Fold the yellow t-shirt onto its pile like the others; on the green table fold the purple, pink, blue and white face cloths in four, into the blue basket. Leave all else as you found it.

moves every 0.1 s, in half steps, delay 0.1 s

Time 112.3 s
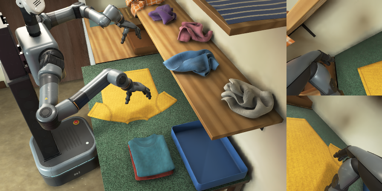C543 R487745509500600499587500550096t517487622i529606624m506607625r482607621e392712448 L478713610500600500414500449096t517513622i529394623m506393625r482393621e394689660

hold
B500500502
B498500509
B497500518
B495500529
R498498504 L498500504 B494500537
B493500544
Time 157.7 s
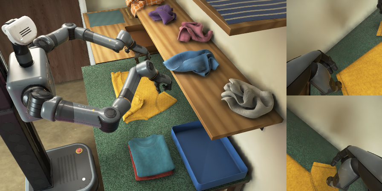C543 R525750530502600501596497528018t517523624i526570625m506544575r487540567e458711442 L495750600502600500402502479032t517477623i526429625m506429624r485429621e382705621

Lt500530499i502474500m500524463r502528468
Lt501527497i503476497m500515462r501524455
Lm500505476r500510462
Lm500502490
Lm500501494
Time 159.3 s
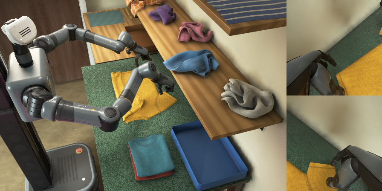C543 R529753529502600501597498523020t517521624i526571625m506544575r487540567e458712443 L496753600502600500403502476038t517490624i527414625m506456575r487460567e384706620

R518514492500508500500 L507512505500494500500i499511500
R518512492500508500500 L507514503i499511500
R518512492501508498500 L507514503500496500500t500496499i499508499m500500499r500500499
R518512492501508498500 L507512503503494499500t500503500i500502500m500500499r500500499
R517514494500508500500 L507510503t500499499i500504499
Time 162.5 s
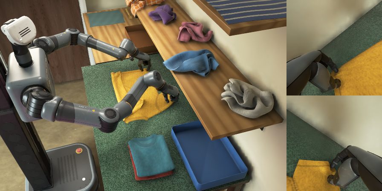C543 R536765523502600501599497510008t517528624i525563625m506544575r487540567e457716446 L498764602502600501405502470007t517470624i525438625m506457575r487460566e386712618

R494504498t500506500i500494500 L496506498t500495500i499505500
R494504500t500506500i500494500 L494504498i500506500
R494504500t499506500i499494500 L494504500t501495500i500507499
Rt500506499i500493499 L496506500t501495500i499508499
Rt500507499i499493498 Lt500495500i499508499
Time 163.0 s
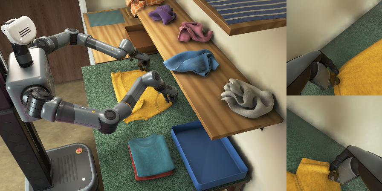C543 R534765523503600501599497511000t517536624i524555626m506544575r487540567e457717445 L497764601503600501405503470000t516464624i524443626m506457575r487460566e385712618

Rt500507499i499493498 Lt500494500i499508499
Rt500503500 L498506499t500494500i500503499
Rt500504499i500497499 Lt501493500i500501499
Rt501509497i500492497m500500499r500500498 Lt501494499i500505499
Rt501513496i499488496m500500497r500500497 Lt501491497i499510496m500500499r500500499
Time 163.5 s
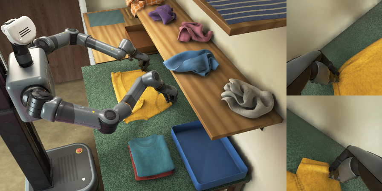C543 R534765523503600501599497511000t517538625i524552625m506544575r487540567e457717445 L497764601503600501405503470000t516460625i524448625m506457575r487460566e385712618

Rt501514495i499487495 Lt502487495i499514494m500500497r500500497
Rm500500497r500500497 Lt502485495i499515494
Rm500500497r500500497 Lm500500497r500500497
Rm500500497r500500497 Lm500500497r500500497
Rm500500497r500500497 Lm500500497
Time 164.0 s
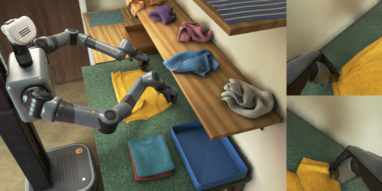C543 R534765523502600501599497511000t515539624i524551625m506544570r487540562e457717445 L497764601502600501405503470000t514458624i523453624m506456572r487460563e385712618

R500502500m500500497r500500497 Lm500500497r500500497
R496496498m500500497 L497500501m500500497
R493490497m500500497r500501498 L496494500m500500497r500499497
R490484498m500500497r500501498e503488488 L494490500m500500497
R488482497m500501498 L494486500m500500497r500499498
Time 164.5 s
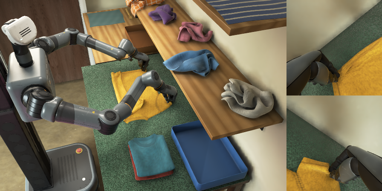C543 R533764523502600500599498510000t515540624i524551625m506544565r487541558e457717444 L496764601502600501405502470000t513458624i523453624m506456567r487459559e385712618

R483476495500498500500r500501499 L492486499500498500500r500499498
R474472494500496500500m500501499 L491488496m500499498r500499499
R471470492500494500500r500502499 L489488495500498500500r500499499
R469468492500494500500 L488488497m500499499
R469468492500496500500 L488488497500498500500
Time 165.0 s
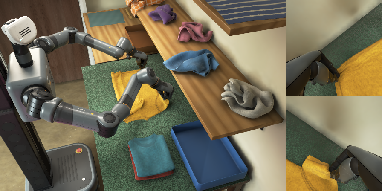C543 R527757521503600501599497514000t515540624i524551625m506545563r486543557e457714438 L494760600502600501405503468000t513458624i523453624m506455564r486458556e383710620

R471470492499496502500 L488490497500496500500t504500499i500496501m500500501r500500501
R471470492499494502500 L488490497m500501505r500501504
R470470490500494500500 L490490498500498500500m500501507r500502507
R469470492500494500500 L488488497t503497500m500501507r500502507e493486506
R471468492499494502500 L488488497500498500500t502497500m500500506r500501505
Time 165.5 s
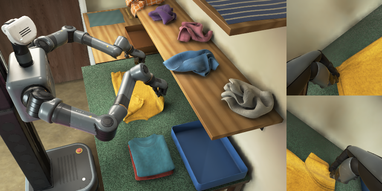C543 R518748519503600501598497519000t515540624i524551625m506545563r486543556e456712432 L491757600502600501406503466000t514461624i524452624m506456569r487459561e380709621

R471468492 L488488497r500500503
R469470492498496499500e498482480 L489490495500498500500r500500502
R469476492500496500500 L488490497i500496501m500500501
R469482492 L488490497t502498499m500500501r500500501
R478492495 L490494498
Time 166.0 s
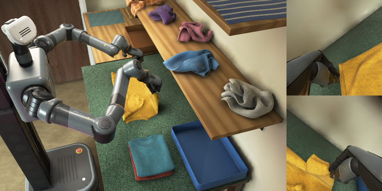C543 R510740517503600501597497522000t515540623i524551625m506545563r486543556e455709426 L487754599503600501407503464000t514461624i524452624m506456574r487460566e378706622

R492496499
hold
hold
hold
hold
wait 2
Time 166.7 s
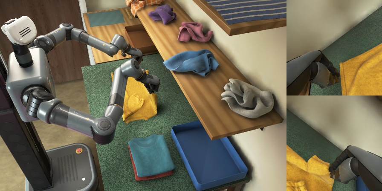C543 R508739516503600501597497522000t515540623i524551625m506545563r486543556e455709425 L487754599503600501407503465000t514461624i524452624m506456574r487460566e377706623

hold
R500500500 Lt501498499
Li500496501
hold
Lt502497500i500497501
Lt502497499
hold
Lt502497499i500499500m500500499r500500499
Lt502496499i500500499m500500498
Lm500500497r500500497
Lt501497500i500497501m500500498r500500498
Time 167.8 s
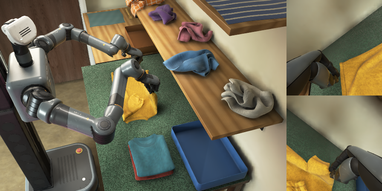C543 R508739517503600501597497522000t515540623i524551625m506545563r486543556e455709425 L487754599503600501407503465000t514461623i524452624m506456574r487460566e377706623

Lt501498500m500501500r500500499
Lm500500501r500500501
hold
Lt502498499i500499500
hold
Lt502497499
hold
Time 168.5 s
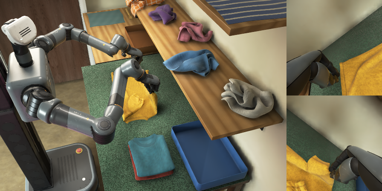C543 R508739517503600501597497522000t515540623i524551625m506545563r486543556e455709425 L487754599503600501407503465000t514461623i524451624m506456573r487460565e377706623

Lt501497499
hold
hold
hold
hold
hold
hold
hold
hold
hold
Lt501498499
hold
hold
Lt501497499
Li500498500m500500499r500500499
hold
Lm500500499
Li500497500
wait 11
L503500499500498500500t501498500i500496501
L505500498500494500500t501506500i501488502m500500501r500500501
L508500497500492500500t501517501i502478503m500500502r500500502
L510500497500490500500t501522500i503473501m500500503r500500503
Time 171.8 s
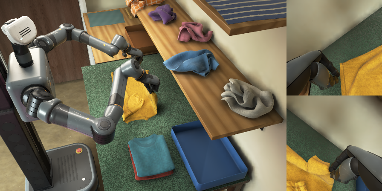C543 R508739517503600501597497522000t515540623i524551625m506545563r486543556e455709425 L487754598503600501408503462000t514463623i524448625m506456572r487460564e378706622

L512500498500488500500t501517500i502478500
L512500496500486500500i501490498
L512500496500484500500t501502500i500498499
L512500496500484500500
L512500496500484500500t501499500i500501500
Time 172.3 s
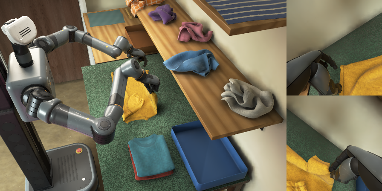C543 R508739517503600501597497522000t515540623i524551625m506545563r486543556e455709425 L491754598502600501413503450026t515483623i526425625m506456575r487460567e383708620

L512500496500484500500
L512500498500484500500i500501500
L510502496500484500500
L510502497500484500500t501499500i500501499
L510502497502484501500
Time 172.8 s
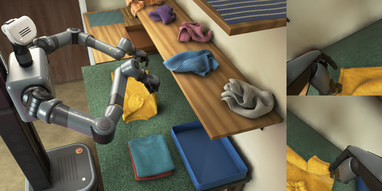C543 R508739517503600501597497522000t515540623i524551625m506545563r486543556e455709425 L494754597502600501422502437024t516482623i526426625m506456575r487460567e389710617

L510506497502484501500i500501500
L508508497500484500500
L507508499500484500500
L507508499501484498500
L509510499501486498500
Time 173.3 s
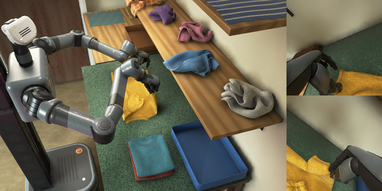C543 R508739517503600501597497522000t515540623i524551625m506545563r486543556e455709425 L496756596501600502433502426023t517481623i526427625m506456575r487460567e394712613

L508510497500486500500
L507508499500486500500
L504506500500488500500
L502506501500492500500
L503504499500494500500
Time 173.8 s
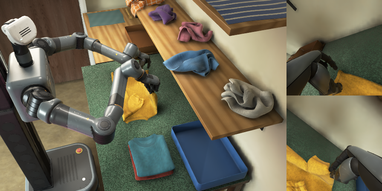C543 R508739516503600501597497522000t515540623i524551625m506545563r486543556e455709425 L498759596502600502443503418023t517481623i526427625m506456575r487460567e398714610

hold
L500500500
hold
hold
L498504499
L496508498
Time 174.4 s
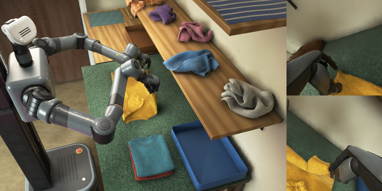C543 R508739517503600501597497522000t515540623i524551625m506545563r486543556e455709425 L498759596501600502444503417023t517481623i526427625m506456575r487460567e399715609

L496512498
L496514498e497498503
L496514498
L496512500
L494512498
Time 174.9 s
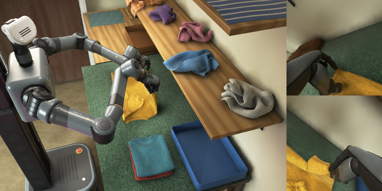C543 R508739517503600501597497522000t515540623i524551625m506545563r486543556e455709425 L497763596502600502444503417023t517481623i526427625m506456575r487460567e398715609

L496508498
L498504499
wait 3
L499502497t500496501i500505500
L497502497
L496500494t500496500i500506500
